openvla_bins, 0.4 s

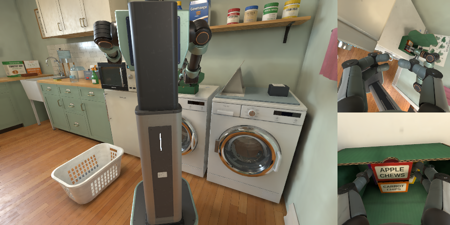R 148 -229 1458, 11 85 52, -91 -12 40, 95, tips 0 -57 145, 12 55 147, -12 55 146. L -281 -489 1379, 61 62 50, 78 -57 -26, 16, tips 0 17 130, 12 -16 130, -12 -16 131. Base. Camera 1195, -3 -94 -35

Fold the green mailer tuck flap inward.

127 84 113 118 132 121 180 128 133 128 128 125 128 128 124 128 128 128 129 128 128 128 33 128 128 128 128 128 128 128 128 128 128 128 128
